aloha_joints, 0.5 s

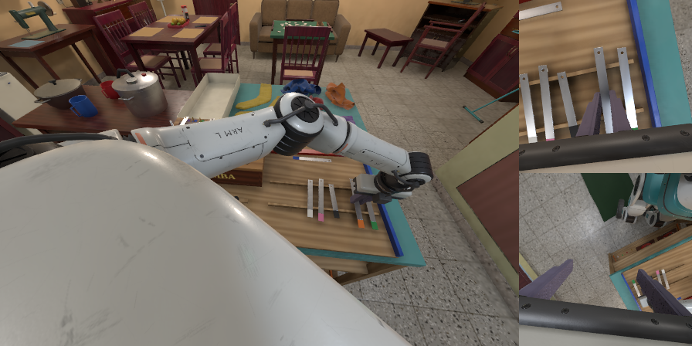R joints 5 136 27 104 -36 103 -150, 304 -320 496, 0 0 -100, 0 100 0, 128. L joints 83 -9 -115 46 -94 67 92, 588 -4 39, 21 13 -97, 53 -85 1, 17. Torso joints 380. Base. Head 42 52. Camera 126 50 582, 46 41 -78, 67 -74 0
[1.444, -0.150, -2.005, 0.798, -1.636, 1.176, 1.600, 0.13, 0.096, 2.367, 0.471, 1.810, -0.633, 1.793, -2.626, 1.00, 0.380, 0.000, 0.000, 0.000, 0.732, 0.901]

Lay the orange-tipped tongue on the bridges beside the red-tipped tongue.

[1.672, 0.183, -2.025, 1.312, -1.615, 1.206, 1.738, 0.00, 0.096, 2.367, 0.471, 1.809, -0.633, 1.794, -2.626, 1.00, 0.379, 0.000, 0.000, 0.000, 0.730, 0.901]
